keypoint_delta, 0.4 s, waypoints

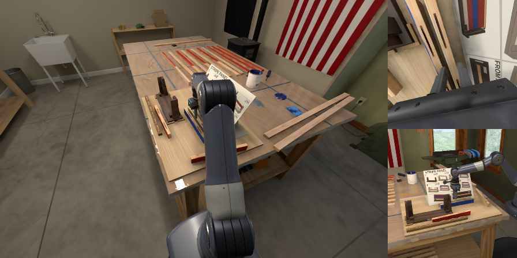R 28 550 674, 0 100 0, 92 0 40, 25. Base. Camera 628, 0 70 71, 100 0 0

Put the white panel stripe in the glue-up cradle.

R502539501497499499497500499
